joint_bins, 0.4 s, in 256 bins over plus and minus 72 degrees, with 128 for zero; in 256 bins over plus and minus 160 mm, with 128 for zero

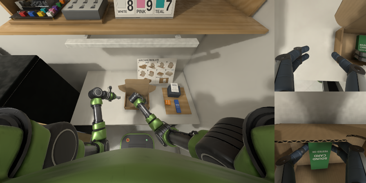R joints -35 7 79 -35 -98 -59, 463 -29 24, 13 8 -99, -10 99 7, 53, tips 0 -36 145, 12 35 146, -12 33 146. L joints 11 -7 116 43 -98 82, 468 214 161, 31 0 -95, -2 -100 0, 59, tips 0 39 145, 12 -37 146, -12 -37 146. Torso joints 735. Base. Head 0 60. Camera 100 1 924, 50 0 -87, 0 -100 0

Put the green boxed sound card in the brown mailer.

128 128 128 128 128 128 78 128 128 128 128 128 128 128 128 128 128 128 128 128 128 128 120 128 128 128 128 128 128 128 128 128 128 128 128 128 128 128
